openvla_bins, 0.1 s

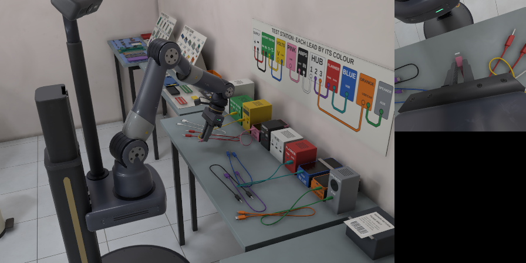R 32 26 1710, -34 90 27, -36 -40 85, 15. Base. Camera 1638, -4 -89 -45

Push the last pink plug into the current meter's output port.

135 123 124 129 142 134 0 128 128 128
